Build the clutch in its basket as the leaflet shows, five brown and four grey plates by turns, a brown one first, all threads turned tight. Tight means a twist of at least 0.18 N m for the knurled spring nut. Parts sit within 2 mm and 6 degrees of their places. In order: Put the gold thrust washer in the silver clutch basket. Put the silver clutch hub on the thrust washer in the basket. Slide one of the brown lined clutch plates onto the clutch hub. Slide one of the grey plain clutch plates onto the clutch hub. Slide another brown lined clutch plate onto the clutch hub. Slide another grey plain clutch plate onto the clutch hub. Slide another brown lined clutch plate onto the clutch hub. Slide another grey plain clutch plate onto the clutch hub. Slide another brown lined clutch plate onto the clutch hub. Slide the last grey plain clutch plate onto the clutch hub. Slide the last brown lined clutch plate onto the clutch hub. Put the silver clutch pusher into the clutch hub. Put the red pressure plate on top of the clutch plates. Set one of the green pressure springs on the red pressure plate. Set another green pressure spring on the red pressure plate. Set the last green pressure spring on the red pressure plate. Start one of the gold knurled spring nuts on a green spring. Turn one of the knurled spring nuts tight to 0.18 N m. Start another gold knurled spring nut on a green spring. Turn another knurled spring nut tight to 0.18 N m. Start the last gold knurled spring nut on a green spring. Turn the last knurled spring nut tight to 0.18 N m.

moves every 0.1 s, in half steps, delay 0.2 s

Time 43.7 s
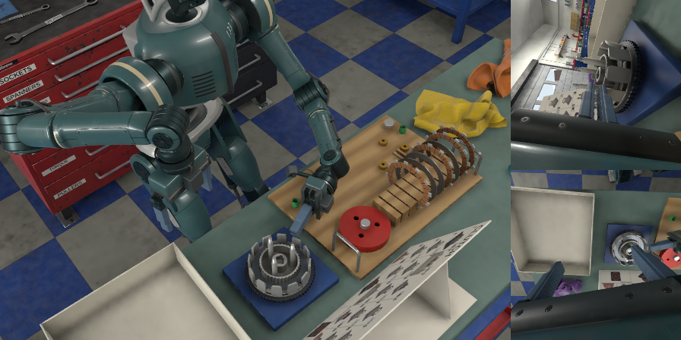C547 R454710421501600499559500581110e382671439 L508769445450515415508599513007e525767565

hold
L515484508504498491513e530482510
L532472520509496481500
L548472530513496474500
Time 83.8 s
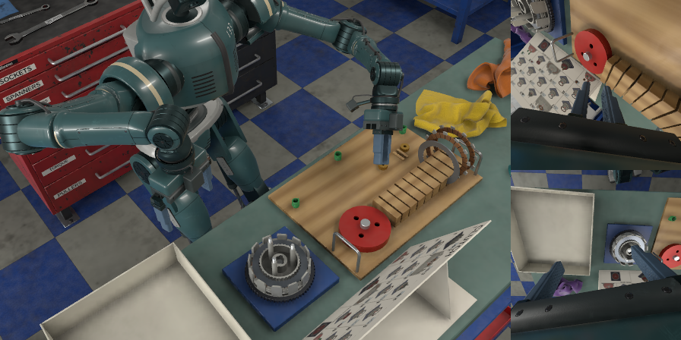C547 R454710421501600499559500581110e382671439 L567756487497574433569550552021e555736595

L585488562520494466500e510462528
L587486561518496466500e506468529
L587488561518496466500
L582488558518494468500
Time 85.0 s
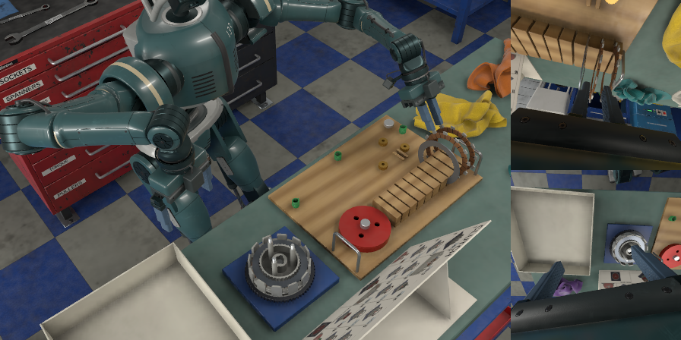C547 R454710421501600499559500581110e382671439 L602754512539580455577499564021e556726606

L506514492
L512528484
L513534480
L514530484
L508518490
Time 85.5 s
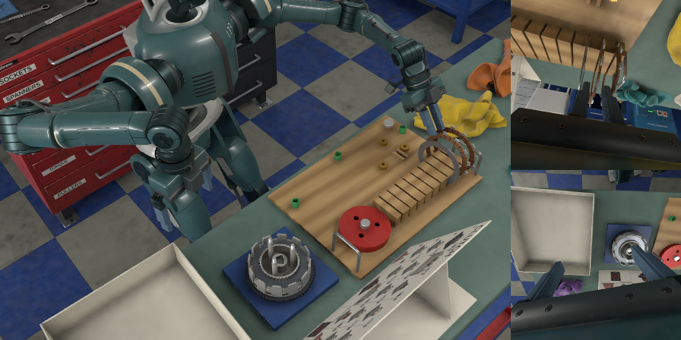C547 R454710421501600499559500581110e382671439 L604759510538580455577499563021e556728603

L503506497
hold
L500500500500500500480
hold
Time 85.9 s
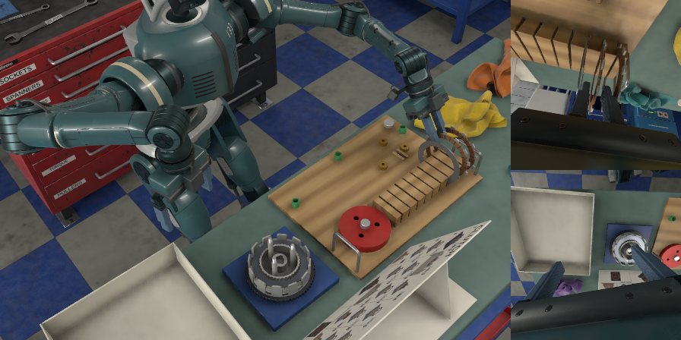C547 R454710421501600499559500581110e382671439 L605761509538580455577499563021e556729602

hold
hold
hold
hold
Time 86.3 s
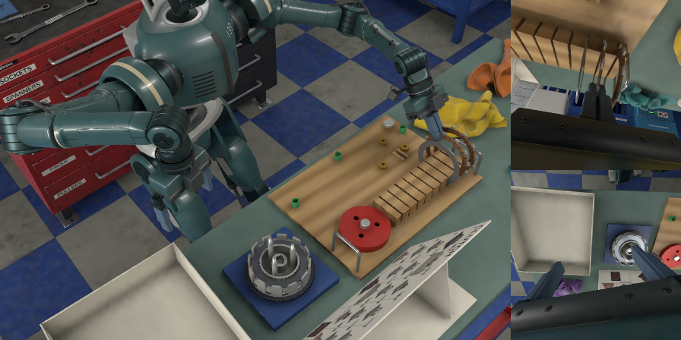C547 R454710421501600499559500581110e382671439 L605761508538581455577499563003e556729602

L487472514
L475442530
L466420542
L463416547e498462546
L461412548
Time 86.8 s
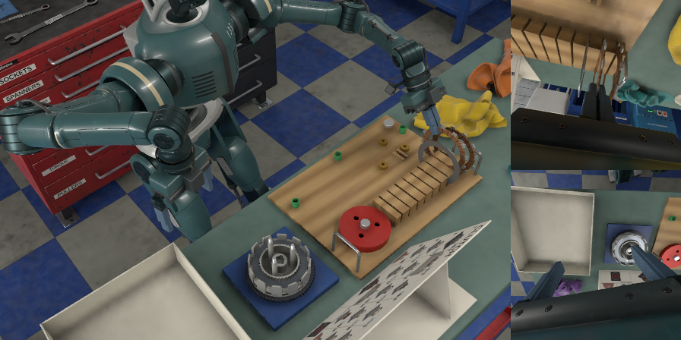C547 R454710421501600499559500581110e382671439 L601753512539580455577499564003e556725607

L458416543499500502500
L446426515495500512500
L435438483489502522500
L427458452487504526500
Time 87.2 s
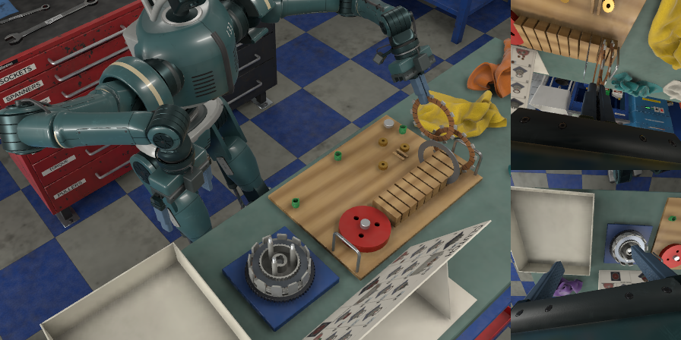C547 R454710421501600499559500581110e382670439 L593735522538580454577500564003e556718614

L426474433483506529500
L426484425482506532500
L426486425482504534500e508506452
L426488425482504534500
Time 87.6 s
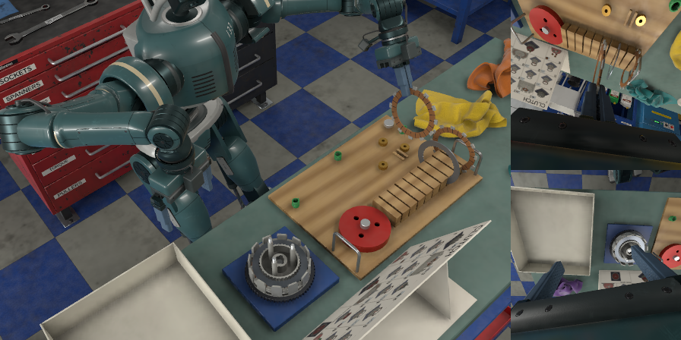C547 R454710421501600499559500581110e382670439 L577727510520581444576523560003e558718605

L426488425482504532500
L426494425482504532500
L426500425482504532500
L426508425482504532500
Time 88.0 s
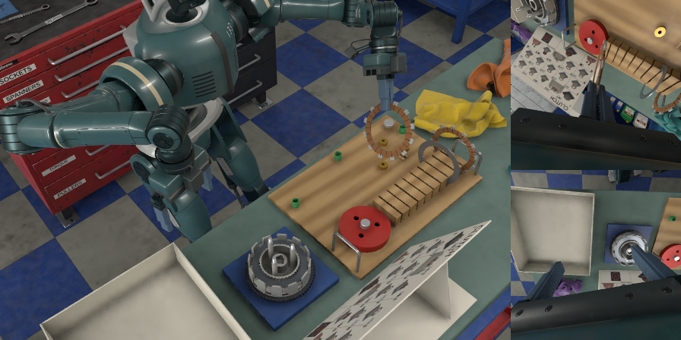C547 R454710421501600499559500581110e382670439 L561724494499575434569548554003e559721593

L426512425482504532500
L424520426482504532500
L424526426482504532500
L426532427482504532500
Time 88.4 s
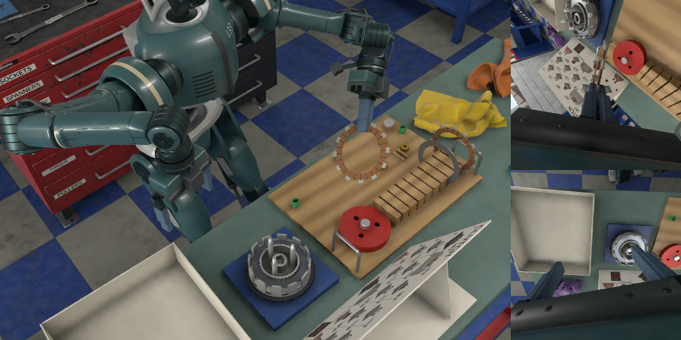C547 R454710421501600499559500581110e382670439 L545726478480563425556570544003e556730582

L428534426483504529500
L429538428483504529500e465552456
L429540430483504529500
L430542432483504528500
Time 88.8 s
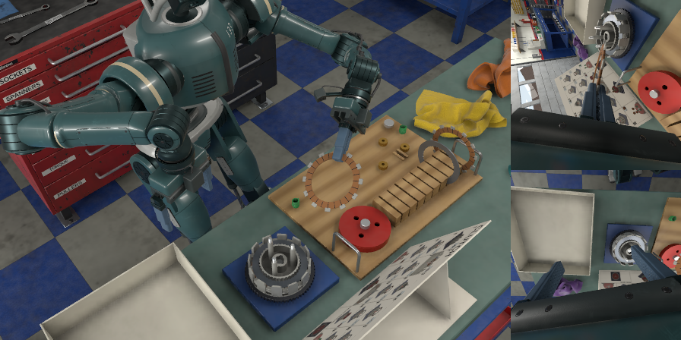C547 R454710421501600499559500581110e382670439 L529733462465547419540586532003e549742572

L430542432485504527500
L430542432485504527500
L433542436487504526500
L447546450489502522500
